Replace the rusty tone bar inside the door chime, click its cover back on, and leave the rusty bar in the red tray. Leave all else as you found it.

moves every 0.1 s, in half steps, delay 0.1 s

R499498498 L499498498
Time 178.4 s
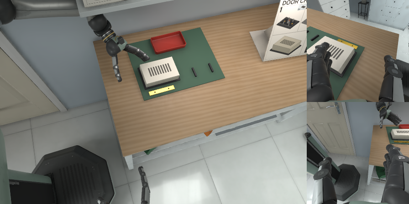C568 R487689250449536578584504554126t500425645i523574647m500574647r477574647e474651138 L491715373562547437427506432126t500576645i523426647m500426647r477426647e382653387

B500499502
B501495506
B502490512
B504486518
B505481524
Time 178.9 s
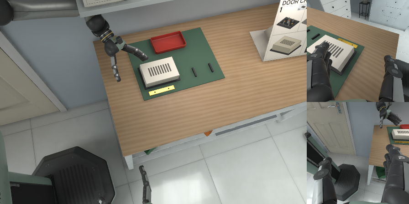C568 R489689250447537576583504556126t500425645i523574647m500574647r477574647e477650138 L489715373563547439428506430126t500576645i523426647m500426647r477426647e380653385

B506476530
B507472537
R498500497 B508468542
B509464546
B511460552
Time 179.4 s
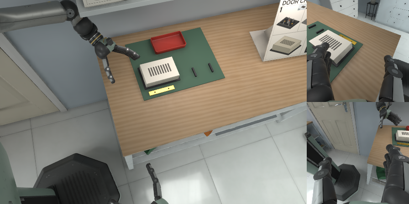C568 R496689251437537569575504567126t500425645i523574647m500574647r477574647e498651138 L481715372571547448438506421126t500576645i523426647m500426647r477426647e372653371

B512457557
B513453562
B514450564
B516447568
B516445572
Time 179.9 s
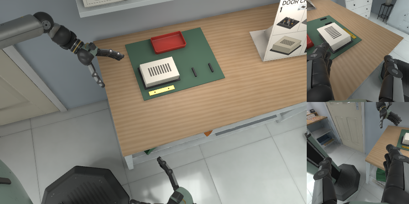C568 R509689254423536552557504582126t500425645i523574647m500574647r477574647e536651144 L466715369581547466458506409126t500576645i523426647m500426647r477426647e361653343

B517443576
B518441578
B518439580
B519437582
B519436584
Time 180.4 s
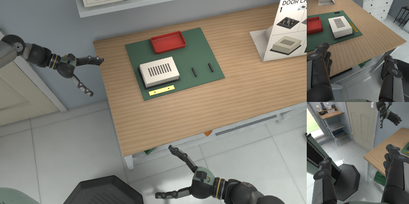C568 R524689262411536528531504595126t500425645i523574647m500574647r477574647e581651164 L450715359588547491486506401126t500576645i523426647m500426647r477426647e356653305

L501498497 B520436585
B520435586
B520435586
B519437583
B519437583
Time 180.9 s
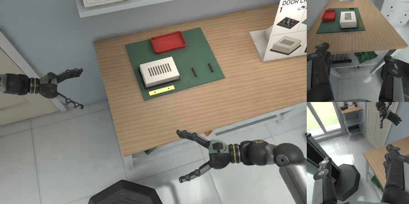C568 R537689276407536498499504600126t500425645i523574647m500574647r477574647e622651201 L435715344586548519519506402126t500576645i523426647m500426647r477426647e364653263

B519438582
B518439580
B517441576
B517443575
B516445573
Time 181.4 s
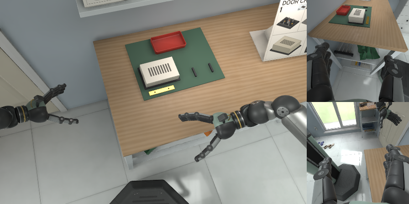C568 R545689292412536470469504595126t500425645i523574647m500574647r477574647e648651246 L427715326576548544547506412126t500576645i523426647m500426647r477426647e383653227

B515448568
B514451564
B513454561
B512458555
B511461551
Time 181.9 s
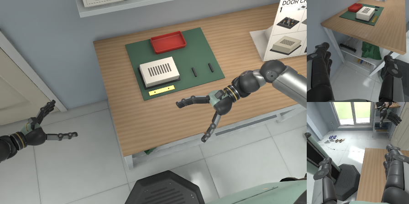C568 R547689306422536449446504584126t500425645i523574647m500574647r477574647e658651289 L424715310563548562568506427126t500576645i523426647m500426647r477426647e407653202

B509464546
B508469541
B507473535
B505478529
B504482523
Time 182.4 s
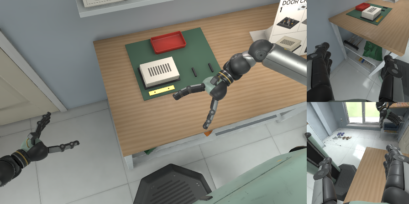C568 R547689315431536437434504575126t500425645i523574647m500574647r477574647e659651318 L425715300552548571578506438126t500576645i523426647m500426647r477426647e426653190

B503487517
B502491511
hold
hold
hold
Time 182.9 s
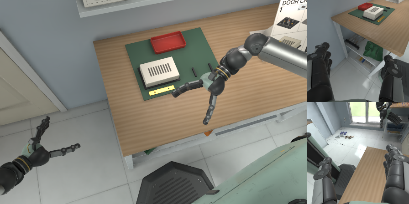C568 R546689318434536434430504572126t500425645i523574647m500574647r477574647e659651328 L425715297549548573581506442126t500576645i523426647m500426647r477426647e433653186

hold
hold
hold
hold
hold
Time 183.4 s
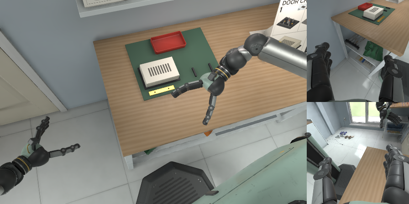C568 R546689318434536434430504572126t500425645i523574647m500574647r477574647e659651327 L425715297549548573581506442126t500576645i523426647m500426647r477426647e433653187

hold
Re499506503 Le497506499
R502498499 L502496499
Re501512502 Le498510497
R502496499e501516502 Le498512497
Re501518502 Le497516495
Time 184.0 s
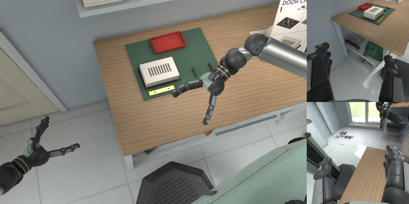C568 R546689318434537434430504572126t500425645i523574647m500574647r477574647e659652328 L425715297549548573581506442126t500576645i523426647m500426647r477426647e433654186

Re502516503 L501496497e497514495
Re502520503 Le497518495
Re502522503 Le497520495
Re502524503 Le497520495
Re502526503 Le494520494
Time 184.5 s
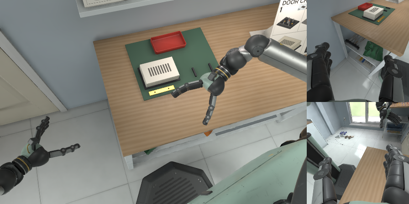C568 R546689318434537434430504572126t500425645i523574647m500574647r477574647e660657328 L425715297549548573581506442126t500576645i523426647m500426647r477426647e432658183

R502496499e500528504 Le494522494
Re500530504 Le496524493
Re500528504 Le494524494
Re501530506 Le495526496
Re500532504 Le495526496
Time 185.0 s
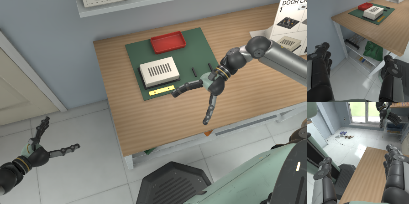C568 R546689318434537434430504572126t500425645i523574647m500574647r477574647e661664329 L425715297549548573581506442126t500576645i523426647m500426647r477426647e431664181

Re499532505 Le495524496
Re499530505 Le495524496
Re499530505 L501498497e496526498
Re497532507 Le496526498
Re497532507 L502498499e495526499
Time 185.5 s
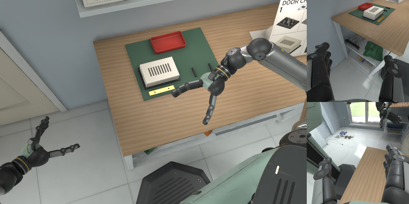C568 R546689318434537434430504572126t500425645i523574647m500574647r477574647e661672330 L425714297549548573581506442126t500576645i523426647m500426647r477426647e430671179

R502498499e495534508 Le495526499
Re495536508 Le495526499
Re494536509 Le495528499
Re494536509 Le496530500
Re492536510 Le496528500
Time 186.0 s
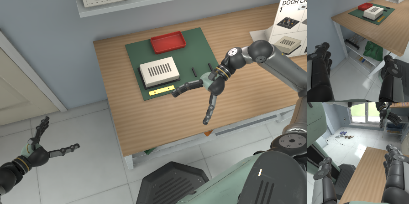C568 R546689318434537434430504572126t500425645i523574647m500574647r477574647e661681332 L425714297549548573581506442126t500576645i523426647m500426647r477426647e429678178

Re492536510 Le496528500
Re490536511 L502498499e495530503
Re490536511 Le495530503
Re490536511 Le495528503
Re489530509 Le497524502
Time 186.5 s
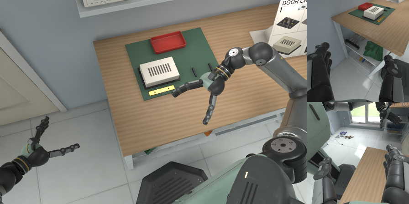C568 R546689318434537434430504572126t500425645i523574647m500574647r477574647e659690335 L425715297549548573581506442126t500576645i523426647m500426647r477426647e428686178

Re491524508 Le498520504
Re493522507 Le498516504
Re493520507 L501502497e498516504
Re493518507 Le498514504
hold
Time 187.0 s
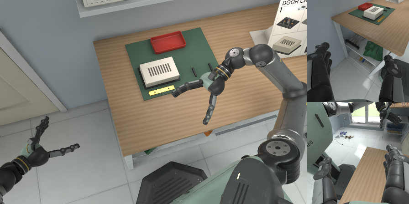C568 R546689318434537434430504572126t500425645i523574647m500574647r477574647e656697337 L425715297549547573581506442126t500576645i523426647m500426647r477426647e427691178

R502500496e495512503 Le498510504
Re495512503
hold
hold
L503500498
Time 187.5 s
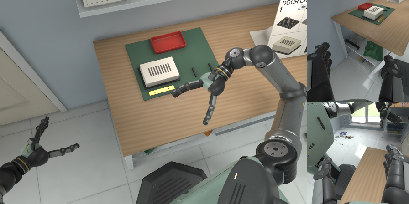C568 R546689318434537434430504572126t500425645i523574647m500574647r477574647e655700338 L425714297549547573581506442126t500576645i523426647m500426647r477426647e426693178

hold
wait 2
R495506508504502500500 L512498509498502504500t500496500i500504500m500504500r500504500
R486512520508506498500 L524498520495506508500t500495500i500505500m500505500r500505500
R477520531515512493500 L536498536493508511500t500495500i500505500m500505500r500505500e485528560
R467526539520516490500e481478519 L547498546489512513500t500496500i500504500m500504500r500504500
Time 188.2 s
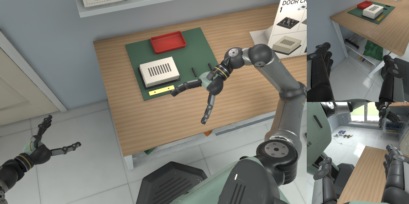C568 R544690320433539437432502573126t500425645i523574647m500574647r477574647e654699339 L427715299549550571580507440125t500572645i523430647m500430647r477430647e425693181

R459530548524518490500e480466521 L559496558487516517500t500496500i500504500m500504500r500504500
R454536559529522487500e473458526 L571494569486518520500t500498500i500499500m500499500r500499500
R450542564531524486500e466464525 L576494575485520521500t500491502i500505501m500505501r500505501e489486631
R449542566532524487500e461466524 L576494575484522519500t500500499i500501500m500501500r500501500e491452620
R448540565534524486500e456466524 L574494574484522519500t500496501i500503500m500503500r500503500e498430616
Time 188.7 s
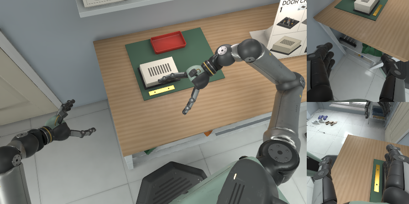C568 R532700335430559461446491583126t500425645i523574647m500574647r477574647e647691345 L444715316550566556568510428116t500567646i523433647m500433647r477433647e421697211

R445542567536526485500e446468526 L580494578482524520500t500486502i500507501m500507501r500507501e512420624
R440546570536526483500e437466527 L584494584482524520500t500499500i500500499m500500499r500500499e530410637
R437550574536526483500e427468526 L585496586482526520500t500504498i500498499m500498499r500498499e548404640
R439548573536526483500e418480522 L583498583483526518500t500508498e569404636
R445544564534526484500e418486515 L579498576484524517500e586404625
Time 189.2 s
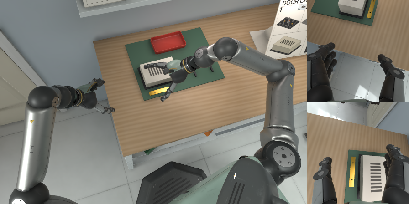C568 R516713355435576497462470587126t500425645i523574647m500574647r477574647e631682352 L465715338547582532548507412106t500561646i523438647m500438647r477438647e427675246

R452538553529522487500e428476513 L567500564485520514500e594416607
R465526538523516491500e446476507 L549498545490514511500i500499500m500499500r500499500e582434576
R477514524516510495500 L528498527494508506500e559458546
R488506507 L512498509498504504500e531484523
hold
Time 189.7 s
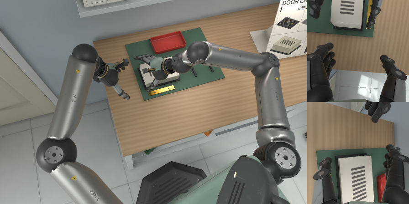C568 R505722370446580526472454584126t500425645i523574647m500574647r477574647e615677355 L481715354542590514532500405113t500566645i523435646m500435646r477435646e448654270

L501500497
hold
hold
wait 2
R501496497 L501498495
hold
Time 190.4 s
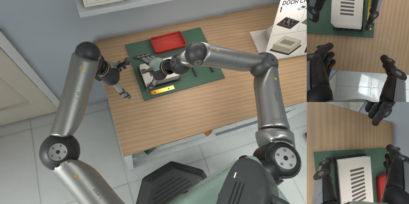C568 R504723370446580527472453584126t500425645i523574647m500574647r477574647e615677355 L481715355541590514532500405114t500566645i523435646m500435646r477435646e449654271

hold
hold
R501502495
R501506490501500497500
R503512486
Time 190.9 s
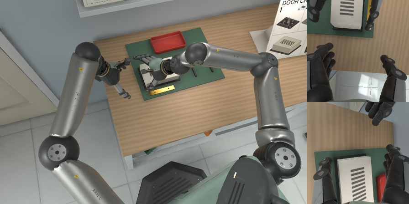C568 R505723369446580527472453584126t500425645i523574647m500574647r477574647e615677355 L481715354541590514532500405114t500566645i523435646m500435646r477435646e448654270

R504514484
R506516487
R504514491
R501512495
R501510497
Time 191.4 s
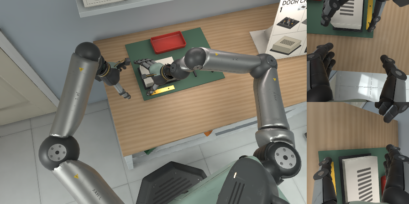C568 R505727366447580527472453584126t500425645i523574647m500574647r477574647e615679355 L481714354541590514532500405114t500566645i523435646m500435646r477435646e448654270

R501508497
R501504497
hold
hold
R504502500
R510500501
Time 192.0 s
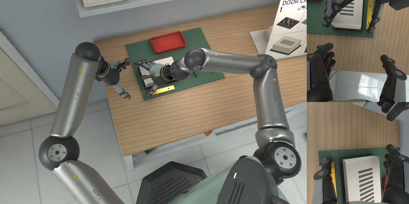C568 R506728366447580526472454584126t500425645i523574647m500574647r477574647e615680355 L481714354541590514532500405114t500566645i523435646m500435646r477435646e448654270

R522498505
R534498510t500498499
R540498511
R537498510
R536498509
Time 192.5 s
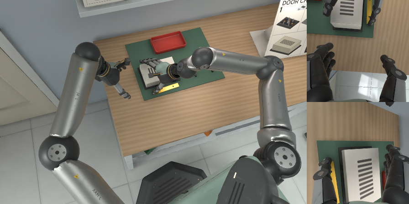C568 R513728369447580527472453584126t500424645i523574647m500574647r477574647e622680354 L481714354541590514532500405114t500566645i523435646m500435646r477435646e448654270

R534498510
R529498508
R522500505
R513500502
Rt500501501
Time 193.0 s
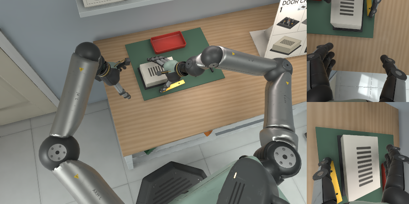C568 R520728371447580527472453584126t500423644i523574647m500574647r477574647e630681352 L481714354541590514532500405114t500566645i523435646m500435646r477435646e448654270

hold
hold
R497498499
R494498501
R494498506t500501500
R497498511
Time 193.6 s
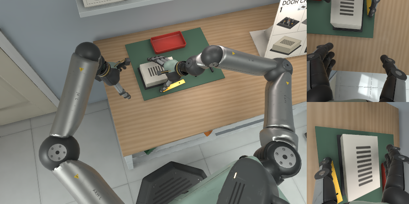C568 R520728372447580527472454584126t500424645i523574647m500574647r477574647e630681353 L481714354541590514532500405114t500566645i523435646m500435646r477435646e448654270

R507498515
R518498515
R524498516
R526498515e522496494
R526498515e519494493
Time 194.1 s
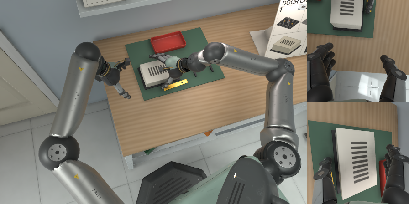C568 R523728376447580527472454584126t500425645i523574647m500574647r477574647e633681352 L481714354541590514532500405114t500566645i523435646m500435646r477435646e448654270

R526498515
R526500512t500499499
R527500509
R523498507
R519498505
